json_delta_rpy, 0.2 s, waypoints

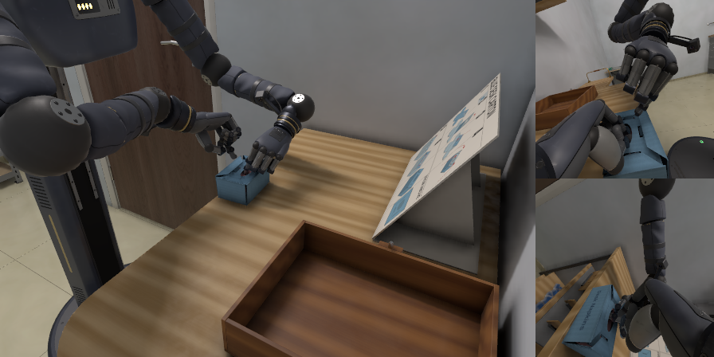R 355 86 96, 59 7 -80, 11 98 17, 0, tips 21 44 80, 17 48 125, 7 44 74, -10 40 66, -22 39 60. L 391 90 48, -41 -35 -84, -10 93 -34, 0, tips 21 -44 80, 20 -39 120, 6 -43 74, -10 -40 66, -22 -39 60. Base. Camera 698 -604 478, -30 81 -51, 94 34 0

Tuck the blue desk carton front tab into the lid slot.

{"right": {"position": {"x": -15.2, "y": -29.3, "z": 23.1}, "rotation": {"roll": 2.7, "pitch": 1.0, "yaw": -2.8}, "thumb": {"thumb_x": -0.2, "thumb_y": -0.7, "thumb_z": -0.1}, "index": {"index_x": -0.2, "index_y": -0.1, "index_z": 0.3}, "ring": {"ring_x": -0.1, "ring_y": -0.4, "ring_z": 0.4}, "little": {"little_x": 0.0, "little_y": 0.0, "little_z": -0.1}}, "left": {"position": {"x": 3.9, "y": 1.0, "z": 2.5}, "rotation": {"roll": 0.0, "pitch": 0.0, "yaw": 0.9}, "thumb": {"thumb_x": -0.1, "thumb_y": -0.9, "thumb_z": 0.0}, "index": {"index_x": -0.2, "index_y": 3.4, "index_z": -1.5}, "middle": {"middle_x": 0.0, "middle_y": 0.0, "middle_z": -0.1}, "ring": {"ring_x": -0.1, "ring_y": -0.1, "ring_z": 0.4}}}
